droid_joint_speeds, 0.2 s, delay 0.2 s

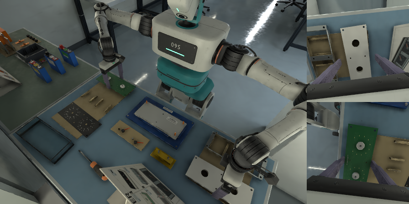R joints 115 84 -122 139 86 -84 -36, 287 -315 37, 0 0 -100, 100 3 0, 100. L joints 102 74 -104 99 -87 87 -62, 435 431 60, 0 0 -100, 100 8 0, 128. Torso joints 298. Base. Camera 755 340 748, -52 -40 -76, -61 79 1

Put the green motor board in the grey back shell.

[-0.07, -0.81, 0.24, 0.04, 0.30, 0.21, 0.76, 0.31, 0.00, 0.00, 0.00, 0.00, 0.00, 0.00, 0.00, 0.00, 0.000, 0.000, 0.000, 0.00]
